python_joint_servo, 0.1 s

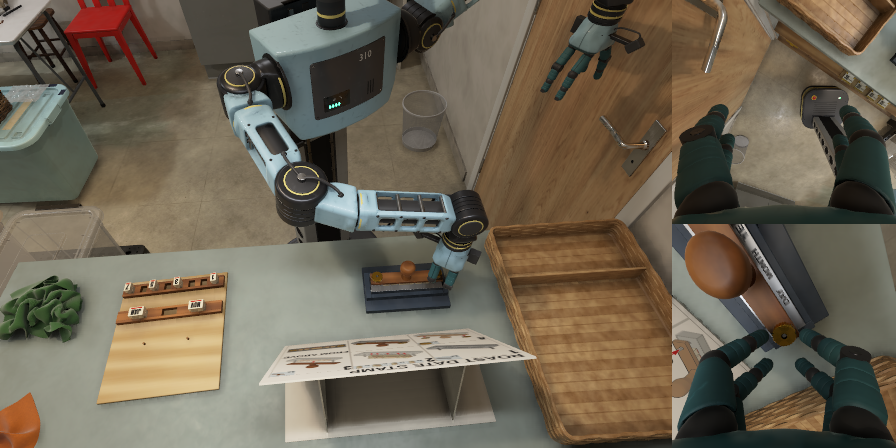R joints 80 11 -94 69 -97 82 123, 522 -18 79, 0 0 -100, -45 90 0, 31, tips 18 -23 131, 19 24 131, -19 20 130, -19 -21 130. L joints -5 115 19 101 117 -97 108, 402 412 347, 0 0 -100, 0 -100 0, 112, tips 19 66 131, 19 -66 131, -19 -66 131, -19 66 131. Torso joints 727. Base. Camera 775 -439 863, -53 30 -80, 55 84 -5
right.servo_j([1.404, 0.193, -1.633, 1.210, -1.696, 1.427, 2.139])
right.gripper.move(0.031)
right.move_thumb(0.018, -0.023, 0.131)
right.move_index(0.019, 0.024, 0.131)
right.move_middle(-0.019, 0.020, 0.130)
right.move_ring(-0.019, -0.021, 0.130)
left.servo_j([-0.081, 2.007, 0.330, 1.766, 2.048, -1.701, 1.890])
left.gripper.move(0.112)
left.move_thumb(0.019, 0.066, 0.131)
left.move_index(0.019, -0.066, 0.131)
left.move_middle(-0.019, -0.066, 0.131)
left.move_ring(-0.019, 0.066, 0.131)
torso.move(0.727)
base.move(0.000, 0.000, 0.000)

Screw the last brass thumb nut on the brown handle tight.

right.servo_j([1.414, 0.185, -1.653, 1.237, -1.687, 1.416, 1.521])
right.gripper.move(0.030)
right.move_middle(-0.019, 0.022, 0.131)
right.move_ring(-0.019, -0.023, 0.131)
